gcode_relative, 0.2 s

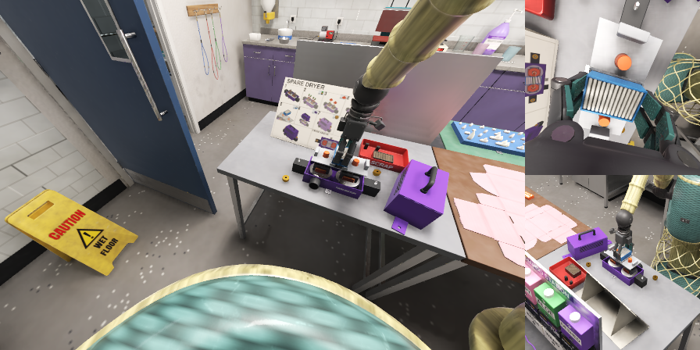R 679 -187 946, -1 0 -100, -97 25 1, 83. Base. Camera 129 14 1363, 68 13 -73, 18 -98 0

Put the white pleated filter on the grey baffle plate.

G91 G1 X0.0 Y0.3 Z-4.2 A0.0 B0.0 C0.0 S77.3
